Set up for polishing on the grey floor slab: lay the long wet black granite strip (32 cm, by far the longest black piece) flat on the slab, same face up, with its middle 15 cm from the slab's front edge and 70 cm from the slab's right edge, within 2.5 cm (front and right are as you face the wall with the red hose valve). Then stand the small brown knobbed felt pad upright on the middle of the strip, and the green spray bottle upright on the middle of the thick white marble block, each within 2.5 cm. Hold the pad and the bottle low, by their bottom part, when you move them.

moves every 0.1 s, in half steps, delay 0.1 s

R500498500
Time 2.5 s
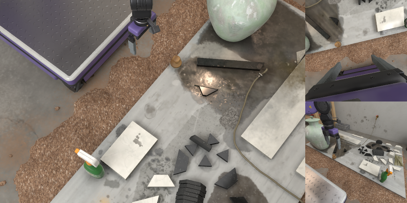C566 R496845466500600500439500421110e487779550

R500504500
R500518500e500518500
R498534501e500536500
R498542501e500544500
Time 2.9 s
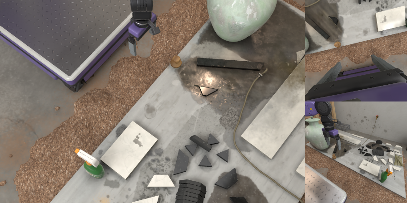C566 R496849466500600500439500421110e487783550

R500544500e498544501
R500542500e499542498
R499530498e502540499
R499514498e502526499
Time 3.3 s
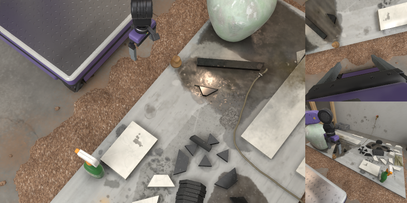C566 R496859465500600500439500421110e487792550

R500502500
hold
hold
hold
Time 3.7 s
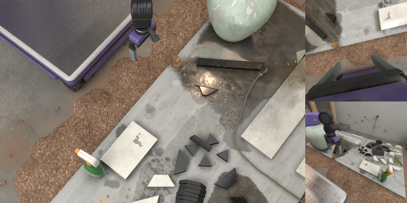C566 R496859466500600500439500421110e487793550

R520508504499496496497
R543520511498490492492
R564532518497486490500
R581540518494482489494e490494516
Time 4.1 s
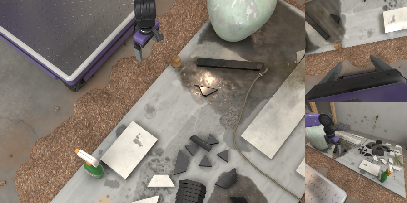C566 R505863468505600499444501417102e486793552

R588542520494480487500e492496513
R591542524495480485495e490502507
R593542523495480485500e488506502
R593544523493480483494e489508497
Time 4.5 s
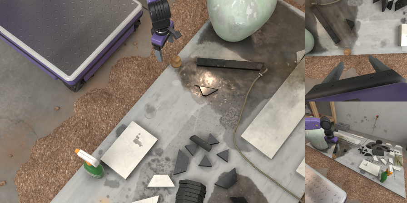C566 R525874473515599496458503410091e484793554

R593544523493478483500e491510492
R591542524495478485494
R593542523495480485500
R593542521493480485495
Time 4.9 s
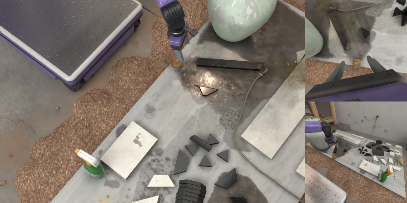C566 R545884478526596495473503404079e483796550

R591542522493480485500e504516472
R586540521495482485497e509514470
R571532518496484487500e508512472
R552522513496488489500
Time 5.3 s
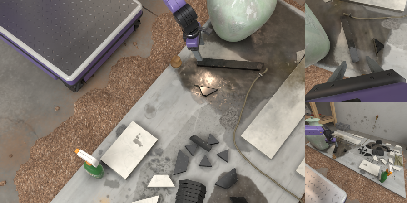C566 R564893483536593496487501401071e485799544

R534512508498492492500
R518506503499496496500
R509502501
hold
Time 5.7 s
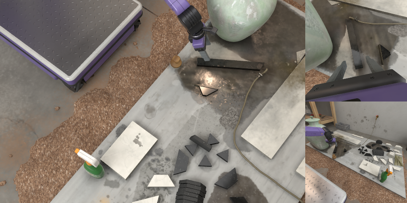C566 R569896484539592496491500400071e486800541

hold
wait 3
R499494498
hold
hold
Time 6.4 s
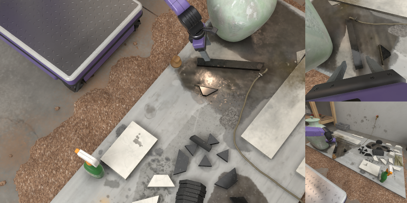C566 R569895484539592496491500400071e486800541

hold
R520512498500498492497
R542530495499498484495
R562544491497500478500
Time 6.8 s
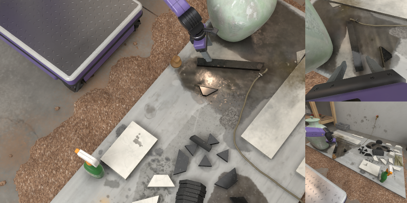C566 R574899484544590496492500400066e486801538

R575552491497500471500
R568554491498500473500
R556548491498500480500
R542540493500500485500
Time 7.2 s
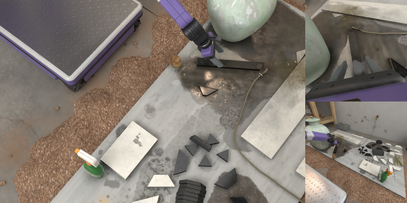C566 R589910482559581495492500400066e491803522

R530534495500500492500
R522530497
R518524498499500498500
R508514498
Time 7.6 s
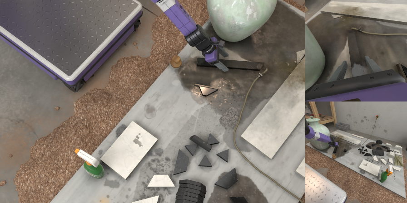C566 R594918482562578495492500400066e499801506

hold
hold
R500496500500500500460
R500496500500500500460
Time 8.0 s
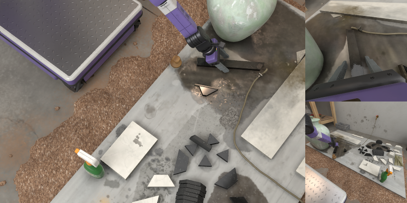C566 R594918481562578495492500400066e499801504

R500496500500500500460
hold
R500498500500500500460
R501498497500500500490
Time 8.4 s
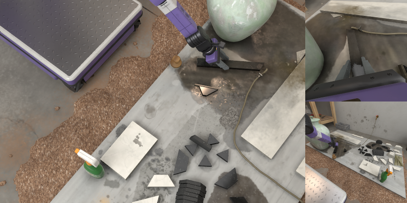C566 R594918481562578495492500400040e499801504

R501494497500500500490
R499476498500500500490
R499454498
R490434495
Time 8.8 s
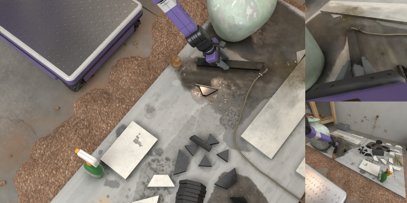C566 R594914481561579495492500400040e497802513

R477424488
R477432486
R484450488
R492472494
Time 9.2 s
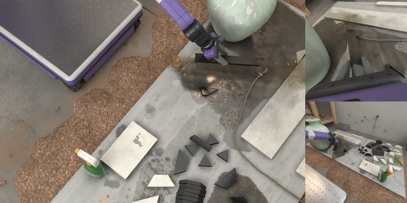C566 R589901479561579495492500400040e488804526

hold
R500496500
hold
hold
hold
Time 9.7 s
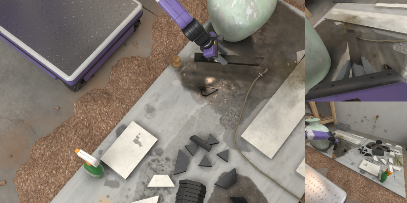C566 R589900478561579495492500400040e488804526

R481496485
R459496469501502496500
R436498451
R424500440
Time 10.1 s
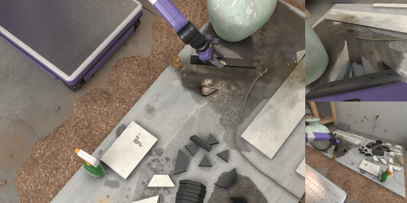C566 R581901472562578495491500400040e481808525

R418500432500502500500e448524481
R416500432e452520481
R414500435
R414500433498502501500
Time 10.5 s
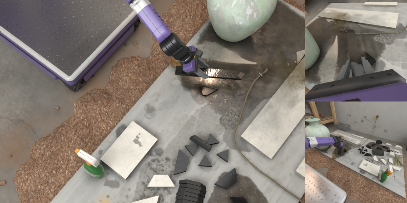C566 R562902458562578494490500400040e469813520

R416500432e464512480
R414500433500502500500e473510479
R414500433e474508477
R417504436500502500500e476508472
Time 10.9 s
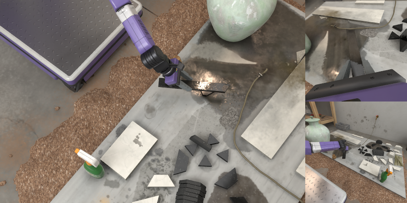C566 R543902443562578493489500401040e461816515

R428524445e473508462
R445546459499502498500e470510451
R469556476e470508451
R489552493e472504452
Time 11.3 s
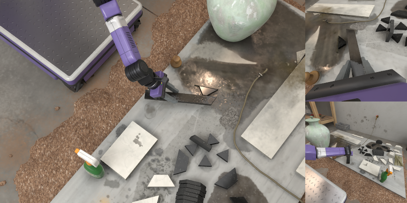C566 R531912433562578492488500401040e455818505

R498538501e480502462
R500524500501500502518e485502473
R500510500e494502487
Re499500498
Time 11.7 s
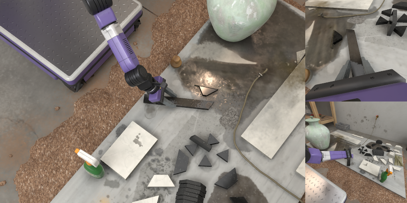C566 R531918433561579492488500401043e451818498

hold
hold
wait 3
R501498502
hold
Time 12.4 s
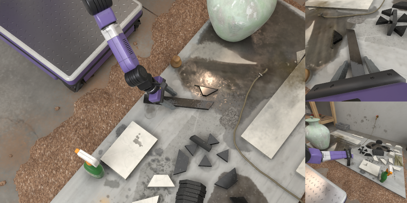C566 R531919433562578492488500401058e451818498

hold
R500498500
hold
R500494500500500500503
R498478501
R497456503500500500507
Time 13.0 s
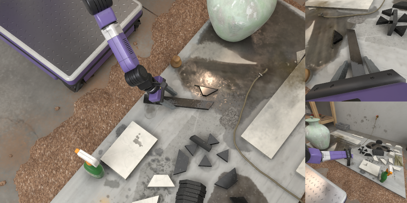C566 R531918433562578493488500401058e453818501

R492434509
R490424520499500504504
R494434546502500512500
R498452572504500520503e545474591
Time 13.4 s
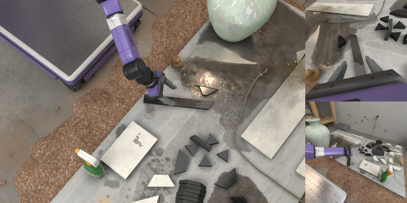C566 R529904437560580492488499401069e462815518

R500476588503500524500e543470589
R503494596504500526504e534468582
R505500597504500526500e527468573
R507500596502500527500e525464567
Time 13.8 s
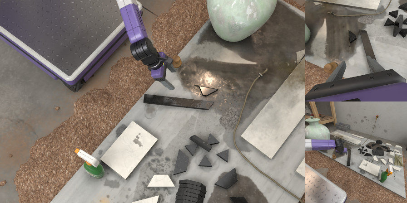C566 R529900456545589495488500401076e470808536

R509500594502500527500e524464562
R507500588503500524504e523466554
R503500570502500520500e519472540
R504498551502500514500e515478527
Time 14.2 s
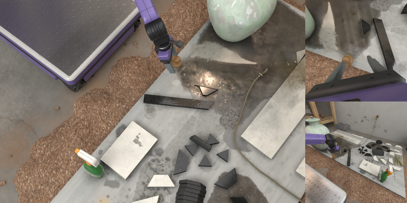C566 R530900476527596496488500401080e474801548

R502498533503500510500
R502498518502500506500
R500498508
R501498502
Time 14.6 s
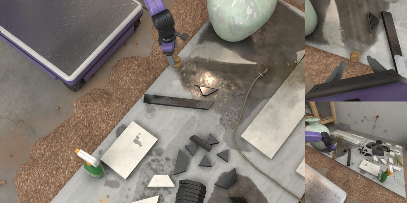C566 R531900483521598497487500401080e475799551

R500498500
hold
R500502500
R506516500
R511532501500500500497
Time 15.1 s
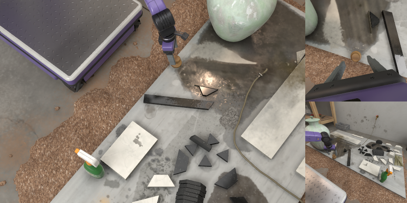C566 R531901483521598497488500401080e476799550

R515548500
R516558499e508516466
R515552500e509514470
R508540500e503512476
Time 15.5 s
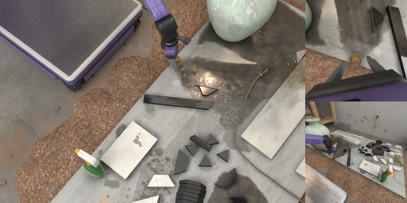C566 R534913483520598498488500401077e477803543

R503532501e500510479
R500524500e499506484
R500512500
R500502500
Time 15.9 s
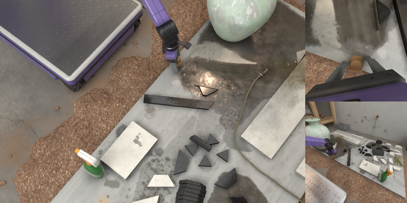C566 R535920483521598497488500401077e477804539

hold
R500498500500500500469
hold
hold
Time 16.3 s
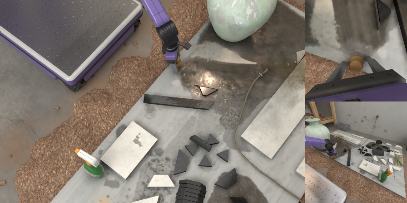C566 R535920483521598497488500401065e477804539

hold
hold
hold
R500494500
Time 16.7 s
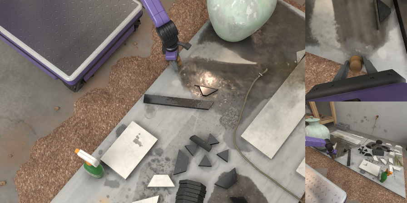C566 R535920483521598497488500401049e477804539

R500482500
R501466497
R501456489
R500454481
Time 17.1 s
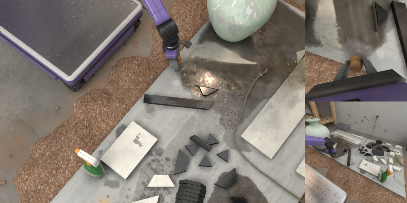C566 R535914482521598497487500401049e477803542

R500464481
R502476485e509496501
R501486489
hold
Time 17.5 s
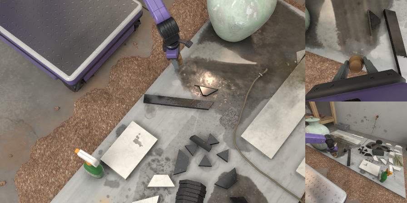C566 R535908478521598498487500401052e478802543

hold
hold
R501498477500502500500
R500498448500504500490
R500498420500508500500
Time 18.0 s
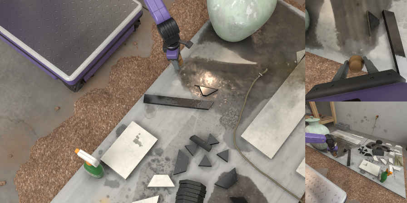C566 R535908474520598497486500401051e479804538

R503498403500510500495e524516430
R502498394499512498500e528512422
R502498392499512498500e527510418
R501498391499512498500e529504413
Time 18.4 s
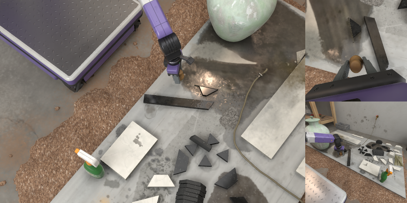C566 R536908453520598495479500402047e485807521

R503500396499512498500e532498415
R503516424499508498500
R502532453500504500500
R502532479
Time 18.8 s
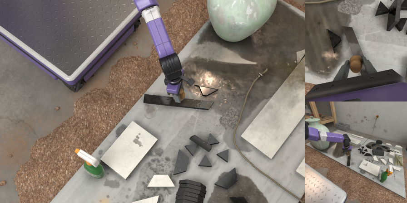C566 R536912434520598495472500404048e491806504

R503522495497502499527
R500510500
hold
hold
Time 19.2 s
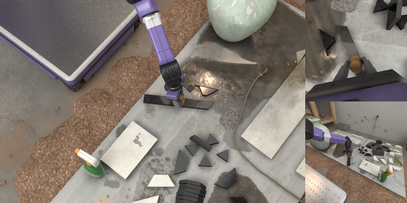C566 R536916432520598494471500404060e491806502

hold
hold
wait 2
R498474501
R496446501500500500503
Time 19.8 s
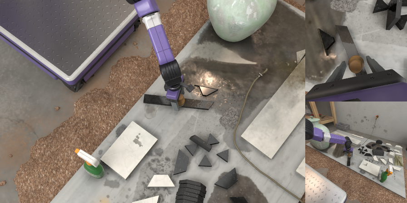C566 R536915432520598494471500404075e490806504

R494420502
R489406497500502500507
R476420478495514497500
R465446456492526494504
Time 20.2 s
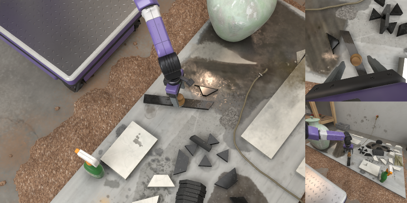C566 R534898431520598492469499405082e490806513

R461472443490532495500
R458490440488534495503e510496497
R455498439487536493500
R454498439487536493504
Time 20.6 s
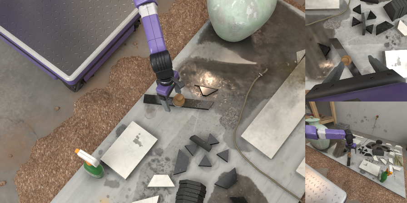C566 R525893419521595479446493416089e491805513

R450500440487534493500
R446502442487534493504
R444502442486536494500e507498487
R440502443486536496503e510496484
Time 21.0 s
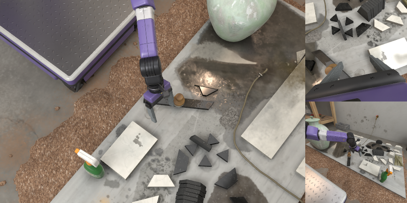C566 R514894405518592465425490434097e491805510

R439504446488534495500e505498482
R436506449487534493504e502500480
R434504450487534493500e504498480
R432504452487536493504
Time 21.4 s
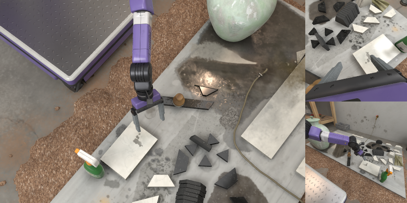C566 R500895393511587452410488458104e492805505

R429506455487536493500
R427506456486534494500
R424508459486534494500
R421508462488534495503
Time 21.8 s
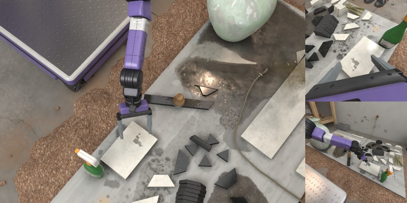C566 R484897383501582442402490485108e492805498

R420510466488534495500e506492458
R421512470487536493500
R422512472487536493500
R422510472488532495500
